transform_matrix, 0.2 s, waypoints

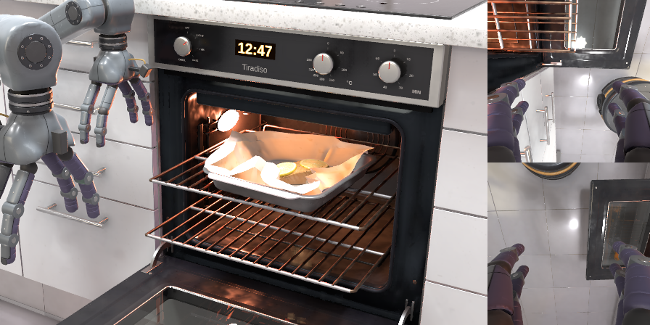R 678 124 784, 0 0 -100, 0 100 0, 151, tips 22 -87 176, 22 87 176, -22 87 176, -22 -87 176. L 417 626 761, 0 1 -100, 0 -100 -1, 151, tips 22 86 176, 22 -86 176, -22 -86 176, -22 86 176. Camera 1398 -568 1234, -45 82 -34, 87 49 1
right matrix: -1.000 0.001 0.000 0.678 0.001 1.000 -0.001 0.124 0.000 -0.001 -1.000 0.784; gripper: 0.151; thumb: 0.022 -0.087 0.176; index: 0.022 0.087 0.176; middle: -0.022 0.087 0.176; ring: -0.022 -0.087 0.176
left matrix: 1.000 0.000 0.000 0.417 0.000 -1.000 0.012 0.626 0.000 -0.012 -1.000 0.761; gripper: 0.151; thumb: 0.022 0.086 0.176; index: 0.022 -0.086 0.176; middle: -0.022 -0.086 0.176; ring: -0.022 0.086 0.176

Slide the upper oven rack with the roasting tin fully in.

right matrix: -1.000 0.000 0.000 0.678 0.000 1.000 0.000 0.124 0.000 0.000 -1.000 0.783
left matrix: 1.000 0.000 -0.002 0.434 0.000 -0.996 0.090 0.600 -0.002 -0.090 -0.996 0.759; gripper: 0.131; thumb: 0.022 0.076 0.176; index: 0.022 -0.074 0.176; middle: -0.022 -0.074 0.176; ring: -0.022 0.074 0.176
